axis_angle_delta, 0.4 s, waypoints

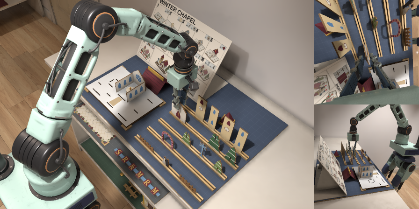R 564 15 937, -1 0 -100, -100 1 1, 22. Base. Camera -45 -543 1914, 42 48 -77, 75 -66 0

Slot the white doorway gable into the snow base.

position: 0.0 0.0 0.0; rotation: 0.13 -0.97 -0.20 0.1; gripper: 0.0
base: 0.0 0.0 0.0
